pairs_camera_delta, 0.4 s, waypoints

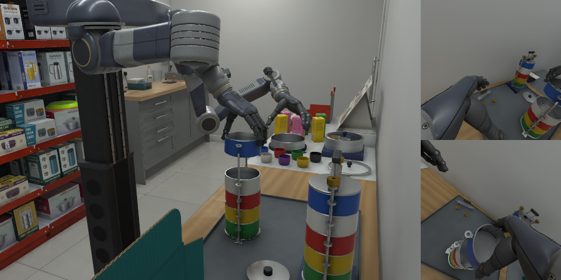R 94 -5 965, 1 96 29, 92 11 -39, 96, tips 15 -11 123, 21 106 124, 4 103 125, -12 100 122, -29 105 101. L 259 -54 1163, -34 86 -39, -81 -6 58, 96, tips 15 18 120, 21 -111 121, 4 -112 122, -12 -112 118, -28 -107 100. Base. Camera 575, -2 -96 -29

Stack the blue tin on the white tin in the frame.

R: position x=-1 y=+5 z=+2 rotation rx=+0.6 ry=+0.0 rz=-2.4 grip=-11 thumb thumb_x=-1 thumb_y=+31 thumb_z=+4 index index_x=-2 index_y=-17 index_z=+4 middle middle_x=+1 middle_y=-15 middle_z=+0 ring ring_x=+2 ring_y=-4 ring_z=+1 little little_x=+0 little_y=+0 little_z=+0 | L: position x=+0 y=+0 z=+0 thumb thumb_x=+1 thumb_y=+1 thumb_z=+0 index index_x=+0 index_y=-1 index_z=+1 little little_x=-1 little_y=-3 little_z=-2 | base forward=+0 left=+0 turn_left=+0.0
